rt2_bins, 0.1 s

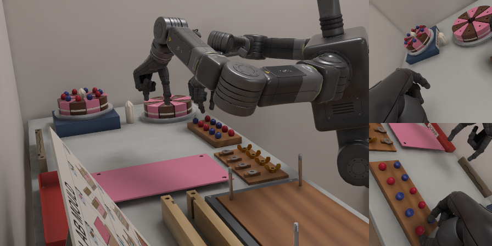R 437 32 926, 1 -1 -100, 41 91 0, 16, tips 15 25 124, 15 67 125, 6 44 74, -10 40 66, -22 39 60. L 516 258 1012, 0 0 -100, -87 49 0, 53, tips 15 -1 124, 15 -93 125, 6 -44 74, -10 -40 66, -21 -39 59. Base. Camera -24 1548 1337, 32 -90 -28, -95 -32 -7

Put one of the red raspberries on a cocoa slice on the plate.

0 128 128 128 128 128 128 212 128 128 128 128 128 128 128 128 128 128 128 128 128 128 128 128 128 128 128 128 128 115 128 128 128 128 128 128 128 128 128 128 128 128 128 128 128 128 128 128
